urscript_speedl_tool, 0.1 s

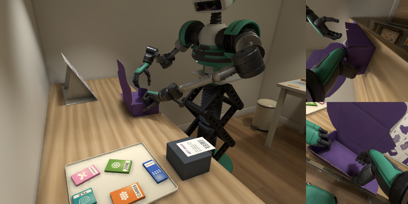R -56 363 1117, 17 97 -14, -88 9 -47, 57, tips 15 10 124, 22 83 126, 4 82 125, -12 81 122, -29 86 110. L -47 436 915, -71 70 -11, 26 11 -96, 3, tips 15 -38 122, 24 -56 123, 9 -56 123, -10 -44 57, -22 -42 51. Base. Camera 475, 0 39 92, 100 -1 0

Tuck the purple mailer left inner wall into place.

speedl(in_tool([-0.185, 0.059, -0.049, -0.08, 0.64, -0.04]), a=5) # right
rq_move(18) # right
set_thumb([-0.003, -0.052, 0.001]) # right
set_index([-0.005, 0.048, 0.001]) # right
set_middle([-0.002, 0.058, 0.000]) # right
set_ring([0.000, 0.053, -0.001]) # right
set_little([0.005, 0.042, -0.021]) # right
speedl(in_tool([0.000, 0.000, 0.000, 0.00, 0.00, 0.00]), a=5) # left
rq_move(255) # left
set_thumb([0.000, 0.000, 0.000]) # left
set_index([0.000, 0.000, 0.000]) # left
set_middle([0.000, 0.000, 0.000]) # left
set_ring([0.000, 0.000, 0.000]) # left
set_little([0.000, 0.000, 0.000]) # left
set_base([0.000, 0.000, 0.00])
